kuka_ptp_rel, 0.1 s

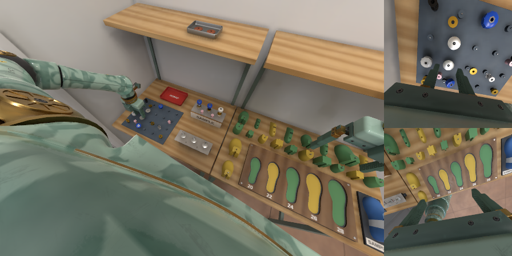R joints 98 55 -93 117 127 -108 96, 405 -242 292, 0 0 -100, 0 -100 0, 110. L joints 35 83 -71 94 95 -59 36, 306 523 44, 1 0 -100, 11 -99 0, 41. Torso joints 434. Base. Head 32 59. Camera 94 36 631, 43 27 -86, 54 -84 0

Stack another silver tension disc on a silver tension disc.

R: PTP_REL {A1 0.01, A2 0.02, A3 0.00, A4 0.05, A5 0.00, A6 0.00, A7 0.03}
L: PTP_REL {A1 -0.17, A2 -0.33, A3 -0.08, A4 -0.42, A5 -0.19, A6 0.32, A7 -0.18}
